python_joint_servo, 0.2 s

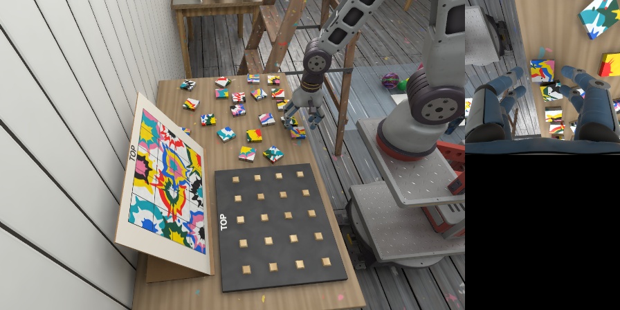R joints 20 15 142 2 23 -17, 605 -110 64, 1 1 -100, 100 -8 1, 60, tips 19 -38 147, 18 38 147, -18 38 147, -18 -38 147. Torso joints 386. Camera 896 555 746, -5 -62 -78, -100 9 -1
arm.servo_j([0.345, 0.258, 2.482, 0.026, 0.394, -0.294])
arm.gripper.move(0.060)
arm.move_thumb(0.019, -0.038, 0.147)
arm.move_index(0.018, 0.038, 0.147)
arm.move_middle(-0.018, 0.038, 0.147)
arm.move_ring(-0.018, -0.038, 0.147)
torso.move(0.386)

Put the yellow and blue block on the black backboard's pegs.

arm.servo_j([0.345, 0.268, 2.484, 0.027, 0.382, -0.296])
